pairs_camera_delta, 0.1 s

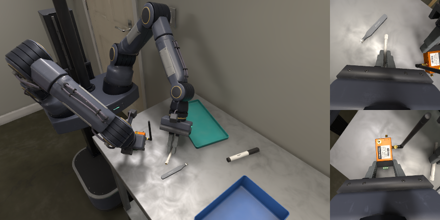R -115 140 806, 10 34 93, 99 10 -14, 44. L 26 151 791, -16 96 21, -93 -22 29, 8. Camera 643, -2 -76 -65

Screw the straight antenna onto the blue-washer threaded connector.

R: position x=+0 y=-12 z=-10 rotation rx=+0.0 ry=+0.0 rz=+0.0 grip=-10 | L: position x=-1 y=-24 z=-17 rotation rx=+0.7 ry=-0.4 rz=+0.1 grip=-2
